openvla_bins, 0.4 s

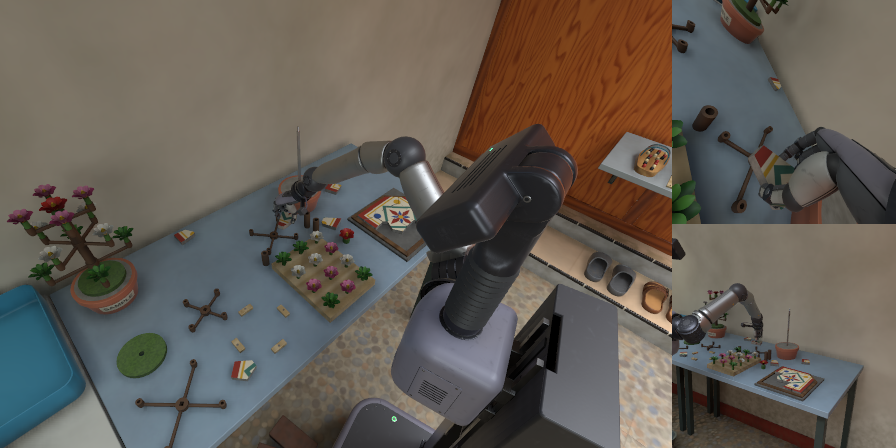R -161 -17 1111, -5 72 69, -93 -28 23, 22, tips 13 15 104, 12 61 105, 5 38 53, -8 35 48. Base. Camera 867, 5 -72 -69

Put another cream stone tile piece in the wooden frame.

206 114 147 131 89 91 21 128 128 128 128 128 128 128 128 128 128 129 127 128 128 128
